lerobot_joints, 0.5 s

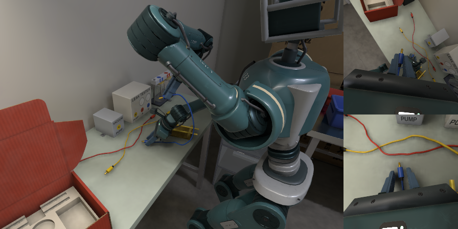R joints 52 1 -82 86 -159 67 53, 469 150 16, 53 35 -77, 55 -83 0, 31. L joints 141 33 -112 130 -71 96 139, 340 182 315, 30 42 -86, 81 -58 0, 13. Torso joints 366. Base. Camera -79 718 671, 50 -67 -54, -79 -61 3
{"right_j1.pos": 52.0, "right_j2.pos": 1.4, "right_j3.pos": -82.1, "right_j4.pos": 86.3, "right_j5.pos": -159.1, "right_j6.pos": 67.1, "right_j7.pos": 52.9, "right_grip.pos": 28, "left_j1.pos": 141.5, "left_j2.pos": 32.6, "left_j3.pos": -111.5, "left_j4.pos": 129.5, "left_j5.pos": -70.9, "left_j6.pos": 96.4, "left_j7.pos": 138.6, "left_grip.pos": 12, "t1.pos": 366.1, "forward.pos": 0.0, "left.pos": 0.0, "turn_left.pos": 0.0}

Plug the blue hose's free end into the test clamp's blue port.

{"right_j1.pos": 51.8, "right_j2.pos": 1.5, "right_j3.pos": -82.3, "right_j4.pos": 86.0, "right_j5.pos": -159.3, "right_j6.pos": 66.6, "right_j7.pos": 53.0, "right_grip.pos": 0, "left_j1.pos": 141.4, "left_j2.pos": 32.7, "left_j3.pos": -111.6, "left_j4.pos": 129.5, "left_j5.pos": -70.9, "left_j6.pos": 96.4, "left_j7.pos": 138.5, "left_grip.pos": 0, "t1.pos": 365.8, "forward.pos": 0.0, "left.pos": 0.0, "turn_left.pos": 0.0}
